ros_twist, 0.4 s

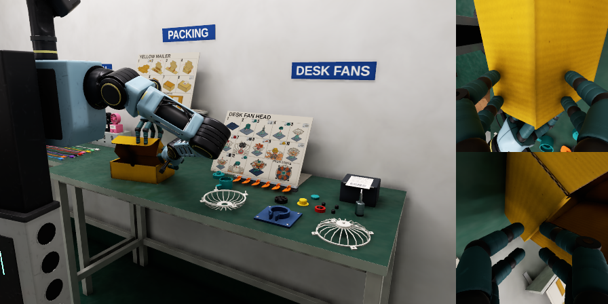R 483 -135 88, 67 59 -45, -28 76 59, 17, tips 18 -17 131, 19 16 131, -19 17 131, -19 -17 131. L 461 -56 168, -23 1 -97, 97 -3 -23, 76, tips 18 47 131, 19 -46 131, -19 -46 131, -19 47 131. Base. Camera -689 -818 455, 91 33 -24, 34 -94 0

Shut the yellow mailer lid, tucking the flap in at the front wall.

right_twist: {linear: {x: 0.000, y: 0.000, z: -0.002}, angular: {x: 0.00, y: 0.00, z: 0.00}}
right_gripper: {position: 0.018}
right_thumb: {thumb_x: 0.000, thumb_y: 0.000, thumb_z: 0.000}
right_index: {index_x: 0.000, index_y: 0.000, index_z: 0.000}
right_middle: {middle_x: 0.000, middle_y: 0.000, middle_z: 0.000}
right_ring: {ring_x: 0.000, ring_y: 0.000, ring_z: 0.000}
left_twist: {linear: {x: 0.001, y: 0.000, z: -0.001}, angular: {x: 0.00, y: 0.00, z: 0.00}}
left_gripper: {position: 0.075}
left_thumb: {thumb_x: 0.000, thumb_y: 0.000, thumb_z: 0.000}
left_index: {index_x: 0.000, index_y: -0.003, index_z: 0.000}
left_middle: {middle_x: 0.000, middle_y: -0.002, middle_z: -0.003}
left_ring: {ring_x: 0.000, ring_y: 0.000, ring_z: 0.000}
cmd_vel: {linear: {x: 0.000, y: 0.000}, angular: {z: 0.000}}
